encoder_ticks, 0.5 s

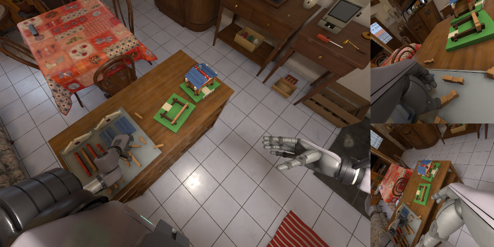R joints -35 128 120 12 36 167, 399 -174 427, -50 80 -33, 77 24 -59, 96, tips 15 -12 123, 26 105 124, 5 106 125, -16 106 122, -40 102 103. L joints -55 24 122 -28 -42 71, 198 393 65, 6 3 -100, -86 -51 -7, 24, tips 15 -27 124, 22 -66 125, 5 -66 125, -11 -40 66, -27 -38 59. Torso joints 770. Base. Head 30 69. Camera 208 28 838, 31 18 -93, 50 -87 0
1648,3506,3415,2179,2456,3949,96,15,-12,123,26,105,124,5,106,125,-16,106,122,-40,102,103,1419,2322,3440,1728,1568,2860,24,15,-27,124,22,-66,125,5,-66,125,-11,-40,66,-27,-38,59,770,0,0,2048,2388,2830

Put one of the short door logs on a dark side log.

1648,3505,3415,2179,2456,3950,96,15,-12,123,26,105,124,5,106,125,-16,106,122,-40,102,103,1404,2327,3417,1695,1580,2913,24,15,-27,124,22,-67,125,5,-66,125,-11,-40,66,-27,-38,58,770,0,0,2048,2387,2830
